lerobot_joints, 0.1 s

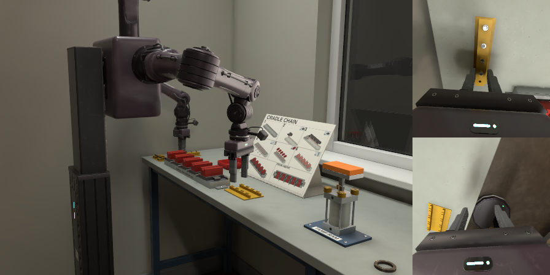R joints 102 98 -118 131 -79 -12 7, 283 -369 130, 0 0 -100, -90 -43 0, 59. L joints 82 60 -113 66 -61 8 -82, 490 485 38, -1 -1 -100, -1 -100 1, 26. Torso joints 785. Base. Camera -405 -1378 471, 48 86 -17, 87 -49 0
{"right_j1.pos": 102.0, "right_j2.pos": 98.0, "right_j3.pos": -118.2, "right_j4.pos": 131.2, "right_j5.pos": -78.8, "right_j6.pos": -12.0, "right_j7.pos": 7.0, "right_grip.pos": 54, "left_j1.pos": 82.4, "left_j2.pos": 59.8, "left_j3.pos": -113.0, "left_j4.pos": 65.7, "left_j5.pos": -61.4, "left_j6.pos": 8.5, "left_j7.pos": -82.0, "left_grip.pos": 23, "t1.pos": 785.3, "forward.pos": 0.0, "left.pos": 0.0, "turn_left.pos": 0.0}

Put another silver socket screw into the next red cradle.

{"right_j1.pos": 102.0, "right_j2.pos": 98.0, "right_j3.pos": -118.2, "right_j4.pos": 131.2, "right_j5.pos": -78.8, "right_j6.pos": -12.0, "right_j7.pos": 7.0, "right_grip.pos": 54, "left_j1.pos": 82.4, "left_j2.pos": 60.4, "left_j3.pos": -112.9, "left_j4.pos": 66.7, "left_j5.pos": -60.9, "left_j6.pos": 7.6, "left_j7.pos": -81.7, "left_grip.pos": 0, "t1.pos": 785.3, "forward.pos": 0.0, "left.pos": 0.0, "turn_left.pos": 0.0}
